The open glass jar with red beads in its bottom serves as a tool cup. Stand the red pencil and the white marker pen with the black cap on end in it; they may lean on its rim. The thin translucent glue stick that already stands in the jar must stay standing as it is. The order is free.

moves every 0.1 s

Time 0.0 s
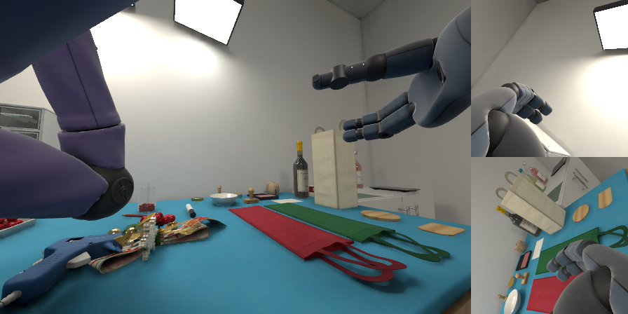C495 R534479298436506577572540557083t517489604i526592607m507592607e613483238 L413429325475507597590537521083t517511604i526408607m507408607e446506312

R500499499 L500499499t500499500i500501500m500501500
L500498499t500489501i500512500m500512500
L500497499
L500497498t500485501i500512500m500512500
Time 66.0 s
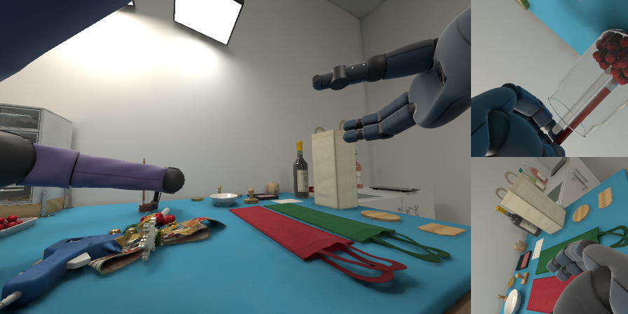C495 R533478297437506577573540556083t517489604i526592607m507592607e612482237 L417505396403490522478499402001t517469605i526452606m507452606e405494309

hold
hold
hold
hold
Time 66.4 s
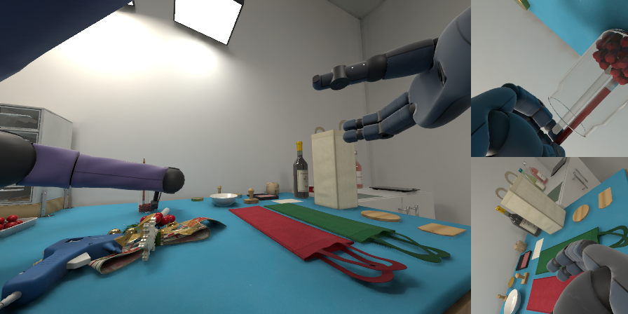C495 R533478297437506577573540556083t517489604i526592607m507592607e612482237 L417505396403490522478499402001t517469605i526452606m507452606e405494309

hold
hold
hold
hold
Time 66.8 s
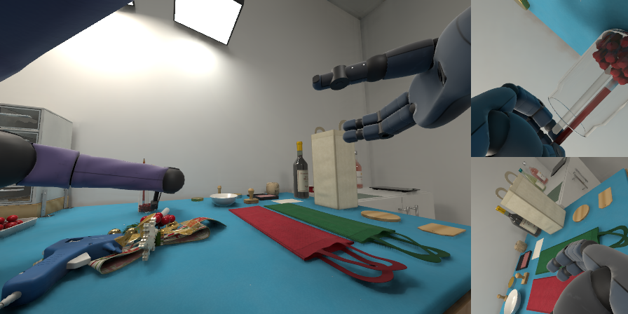C495 R533478297437506577573540556083t517489604i526592607m507592607e612482237 L417505396403490522478499402001t517469605i526452606m507452606e405494309

hold
hold
hold
hold
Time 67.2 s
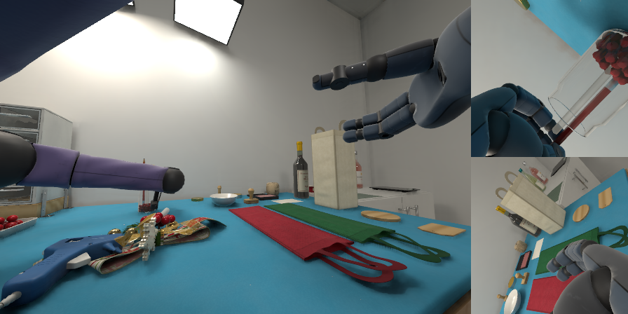C495 R533478297437506577573540556083t517489604i526592607m507592607e612482237 L417505396403490522478499402001t517469605i526452606m507452606e405494309

hold
hold
hold
hold
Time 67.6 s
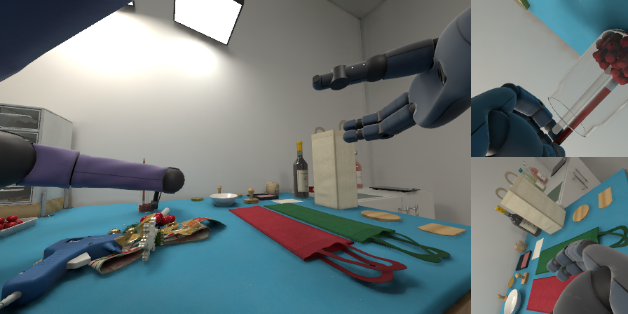C495 R533478297437506577573540556083t517489604i526592607m507592607e612482237 L417505396403490522478499402001t517469605i526452606m507452606e405494309

hold
hold
hold
hold
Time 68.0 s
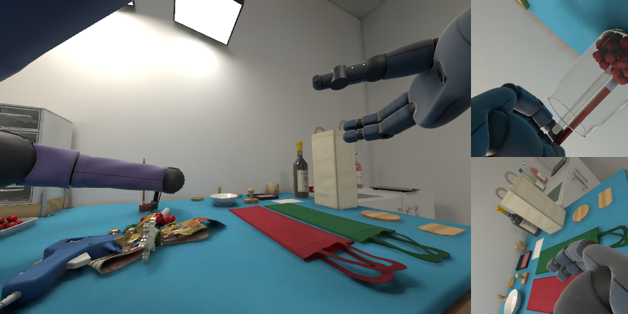C495 R533478297437506577573540556083t517489604i526592607m507592607e612482237 L417505396403490522478499402001t517469605i526452606m507452606e405494309

hold
hold
hold
hold
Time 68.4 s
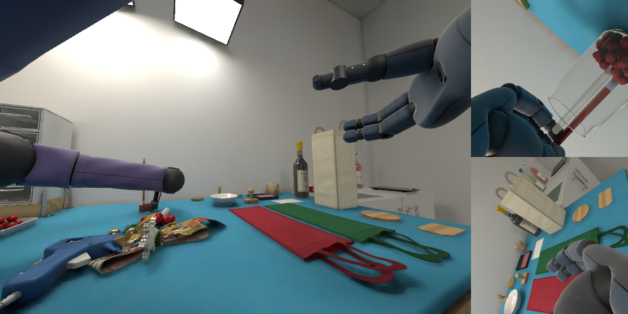C495 R533478297437506577573540556083t517489604i526592607m507592607e612482237 L417505396403490522478499402001t517469605i526452606m507452606e405494309

hold
hold
hold
hold
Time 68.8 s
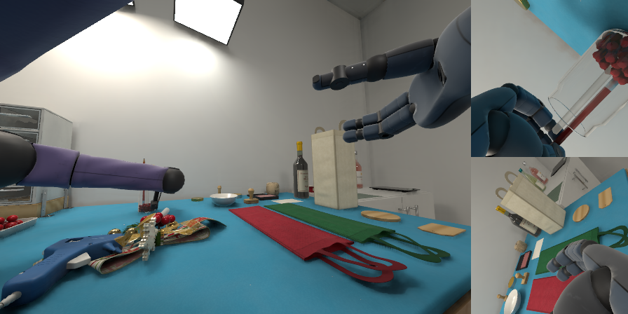C495 R533478297437506577573540556083t517489604i526592607m507592607e612482237 L417505396403490522478499402001t517469605i526452606m507452606e405494309

hold
hold
hold
hold
